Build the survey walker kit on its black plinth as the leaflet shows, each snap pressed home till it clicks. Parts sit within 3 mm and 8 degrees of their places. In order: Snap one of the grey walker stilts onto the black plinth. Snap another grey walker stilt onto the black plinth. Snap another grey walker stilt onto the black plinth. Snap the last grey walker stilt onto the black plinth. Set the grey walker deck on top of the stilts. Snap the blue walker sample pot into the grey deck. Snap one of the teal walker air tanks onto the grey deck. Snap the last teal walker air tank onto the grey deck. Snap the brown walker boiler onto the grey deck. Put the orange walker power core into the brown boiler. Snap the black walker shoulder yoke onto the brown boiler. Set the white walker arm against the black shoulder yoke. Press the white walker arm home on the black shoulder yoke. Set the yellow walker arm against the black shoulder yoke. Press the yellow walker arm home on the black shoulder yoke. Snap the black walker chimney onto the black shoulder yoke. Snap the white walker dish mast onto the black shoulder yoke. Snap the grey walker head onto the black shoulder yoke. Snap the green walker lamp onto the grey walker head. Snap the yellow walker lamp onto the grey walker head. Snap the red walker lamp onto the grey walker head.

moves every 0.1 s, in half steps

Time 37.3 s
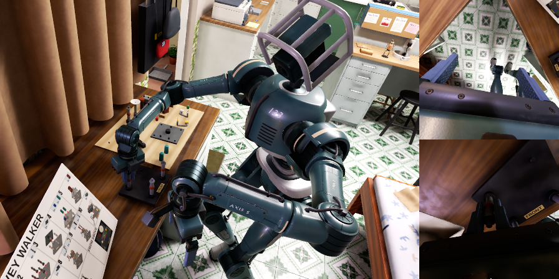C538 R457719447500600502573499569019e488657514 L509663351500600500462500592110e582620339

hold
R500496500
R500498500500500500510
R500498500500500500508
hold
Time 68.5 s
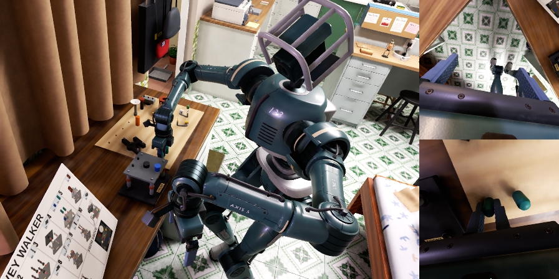C538 R482729495501600501529499596019e503656564 L509663352500600500462500592110e582620339

hold
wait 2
R500474497
R498446493
R488426480
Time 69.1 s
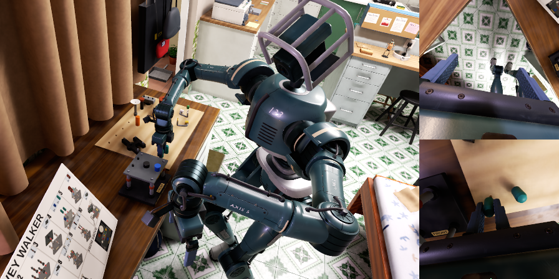C538 R482721494501600501529499596019e503654564 L509663352500600500462500592110e582620339

R479420465
R472416449
R467418442
R463426437
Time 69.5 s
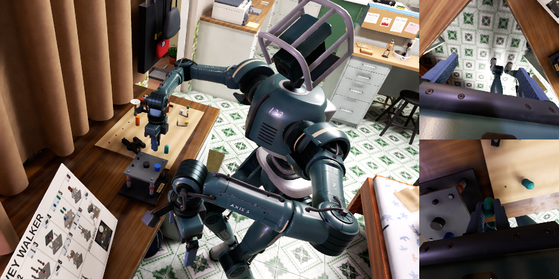C538 R475703482501600501529499596019e496651556 L509663352500600500462500592110e582620339

R461436430e460478429
R454452420
R451470414
R451490414
